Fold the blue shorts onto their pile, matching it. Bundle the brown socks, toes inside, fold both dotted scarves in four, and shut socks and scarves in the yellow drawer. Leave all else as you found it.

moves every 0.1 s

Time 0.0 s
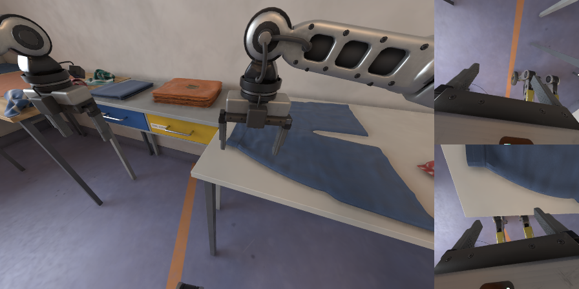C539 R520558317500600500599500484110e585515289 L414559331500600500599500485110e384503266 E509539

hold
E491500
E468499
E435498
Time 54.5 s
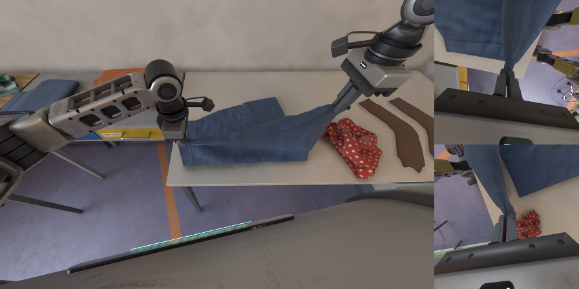C557 R581570324500600500499500600005e625510267 L475599314499600500501500400005e411554283 E488557

B509500500
B509500500
B509500500
B508500500
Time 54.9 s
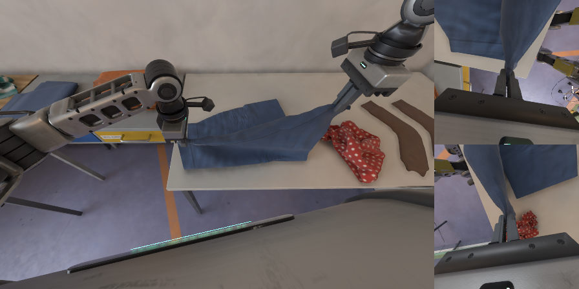C557 R581570324500600500499500600005e625510267 L475599314499600500501500400005e411554283 E488557

B507500500
B506500500
B506500500
B505500500
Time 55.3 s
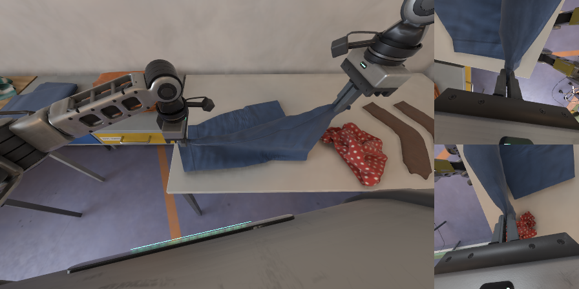C557 R581570324500600500499500600005e625510267 L475599314499600500501500400005e411554283 E488557

B504500500
B503500500
hold
hold
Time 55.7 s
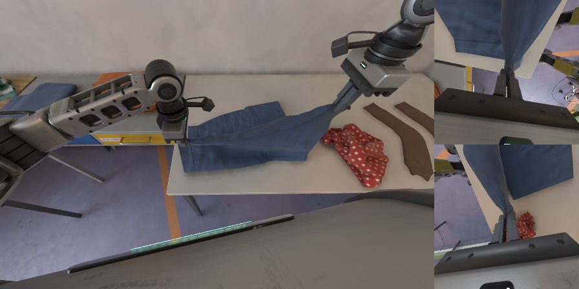C557 R581570323500600500499500600005e625510267 L475599314499600500501500400005e411554283 E488557

hold
hold
hold
hold
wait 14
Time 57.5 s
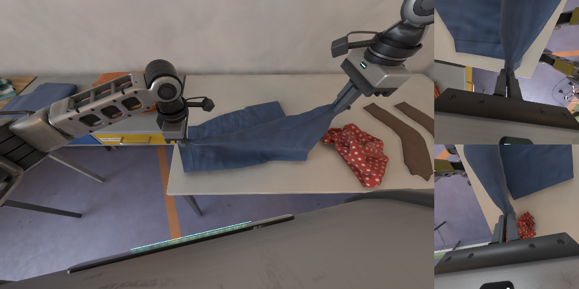C557 R581570324500600500499500600005e625510267 L475599314499600500501500400005e411554283 E488557

R500500504 L500500502
R500500509 L500500505
R499501515 L500500509
R498502520 L499501512
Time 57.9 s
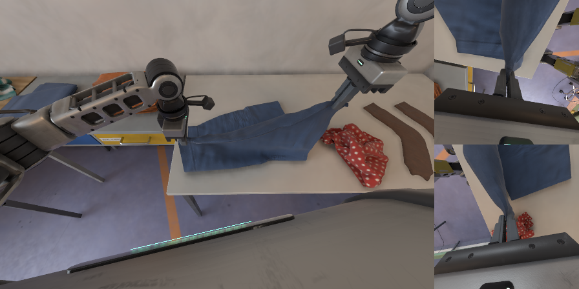C557 R580570327500600500499500600005e623505270 L475599317499600500501500400005e412554284 E488557

R498503523 L499502514
R498504524 L499502515
R498505525 L500503514
R498506525 L500504514
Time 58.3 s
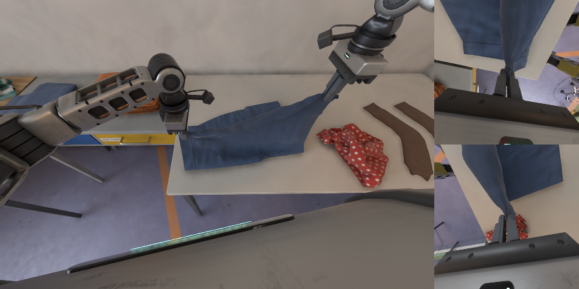C557 R580572337500600499499501600005e616499279 L475600323499600500501500400005e414553285 E488557

R498508524 L499504514
R498508523 L499504513
R499509523 L500505513
R498509523 L500505513
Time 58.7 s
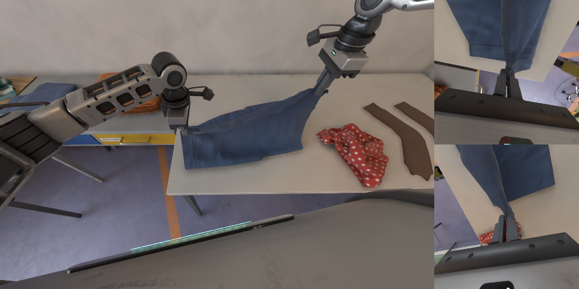C557 R579576348500600500499500600005e610497287 L475602329499600500501500400005e417553287 E488557

R498510522502499500500 L500505512
R499511522504498500500 L499506512500499500500
R499513522505498500500 L499507512500498500500
R499515522505498500500 L500508512500498500500
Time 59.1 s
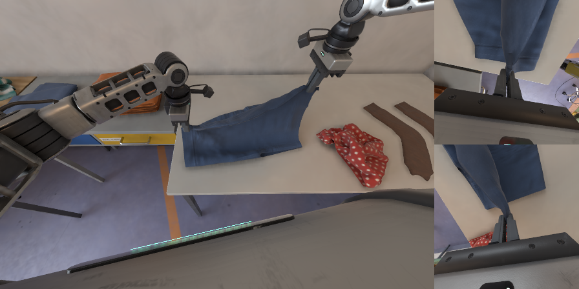C557 R578581357500600504496496600005e605499294 L475604334499600500503500400005e419553288 E488557

R499517522505498500500 L500510511500498500500
R499519521505498500500 L500511511500498500500
R498520521505498500500 L500511511501498499500
R498520520506497500500 L500511510501498500500
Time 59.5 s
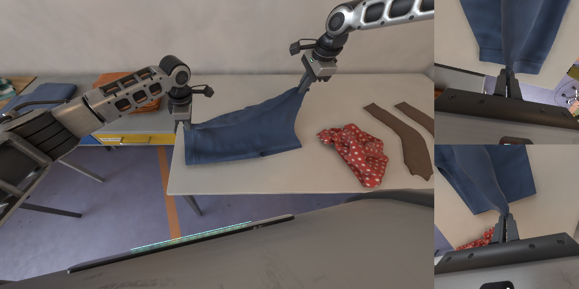C557 R578588365500600510494490599005e601503300 L475608338500600500505500400005e423554289 E488557

R499521519506497500500 L500511510500498500500
R499522519505498500500 L500511509500498500500
R498522518504498500500e484508514 L500511509
R498522515503498500500e474499517 L500510508500499500500
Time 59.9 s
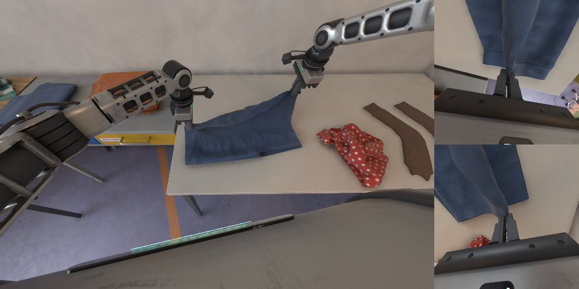C557 R577599375499599517490483598005e596508306 L475614343500600500508500400005e426555289 E488557

R498520513e462492519 L500509507
R500513510502500499500e463491516 L499508506
R501504506e479494508 L499506504
Re493497502
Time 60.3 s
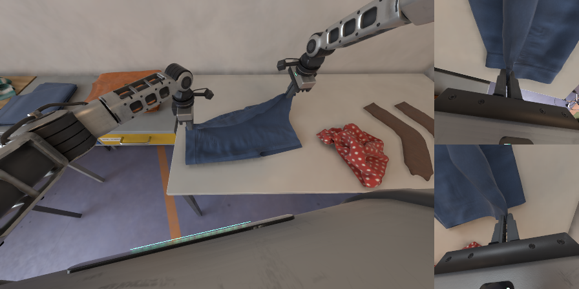C557 R576605379500598520489480597005e583506312 L475617345500600500509500400005e429556290 E488557

hold
R500500500
hold
hold
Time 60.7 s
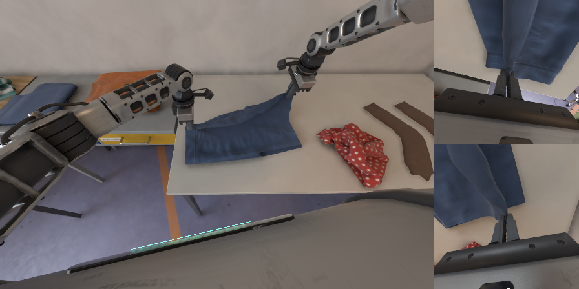C557 R576604379500598520489480597005e583505312 L475617346500600500509500400005e429556290 E488557

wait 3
L500499500
R500499500
Re500501498 Le498503501
Re501503497 Le497506502
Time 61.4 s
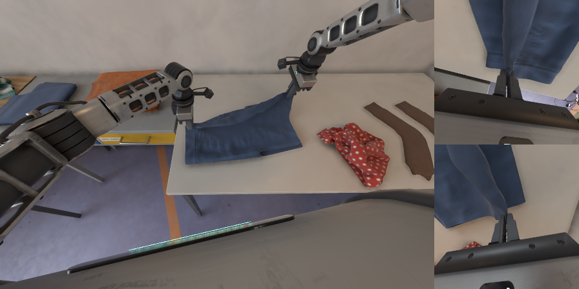C557 R576603379500598520489481597005e583504312 L475616346500600500509500400005e429554290 E488557

Re502504496 Le497507502
Re502504496 L501498501e497507502
Re501505495 Le497509502
Re501506495 Le497511502
